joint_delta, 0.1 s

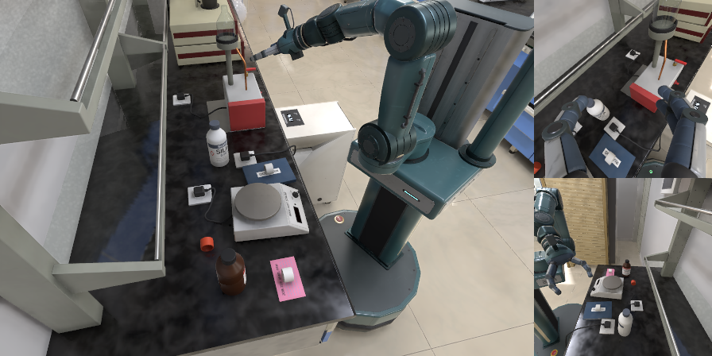R joints -6 105 -5 119 65 25 19, 218 -400 363, 25 -81 -53, -97 -23 -10, 83, tips 0 -50 122, 10 48 123, -10 48 123. Torso joints 615. Camera 760 265 765, -43 -52 -73, -77 63 1

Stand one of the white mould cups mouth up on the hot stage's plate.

R534440498476273540666494t500505500i500499500m500499500
